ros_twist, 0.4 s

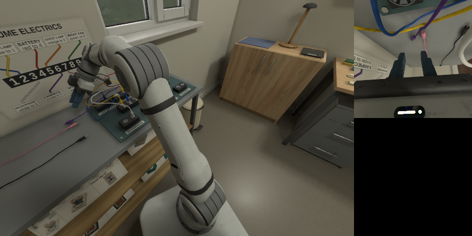R 584 338 891, -17 67 -72, -96 -28 -4, 30. Base. Camera -3 116 1245, 63 -29 -71, -42 -91 0

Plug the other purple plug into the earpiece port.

twist: {linear: {x: 0.000, y: 0.010, z: -0.087}, angular: {x: 0.05, y: 0.12, z: -0.12}}
gripper: {position: 0.030}
cmd_vel: {linear: {x: 0.000, y: 0.000}, angular: {z: 0.000}}
